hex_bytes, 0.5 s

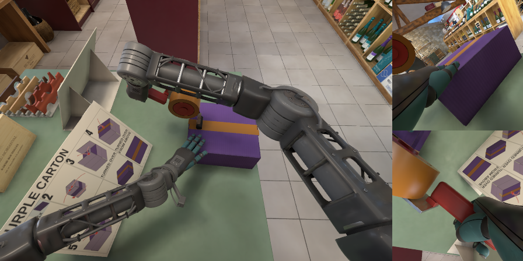R -176 428 469, -9 40 91, -36 84 -41, 0, tips 31 78 87, 20 103 122, 4 48 82, -8 21 69. L -22 632 249, 16 95 28, -47 32 -82, 30, tips 56 -104 75, 27 -144 97, 4 -154 102, -18 -145 97. Base. Head -25 58. Camera 706, 0 85 53, 100 0 0

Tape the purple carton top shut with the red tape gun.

78557C6CC8886B5A75FFF8008008008008008008008008008008008007FD7ED7BB800800800B438008008008007F37F4800800800800800800800800800800800
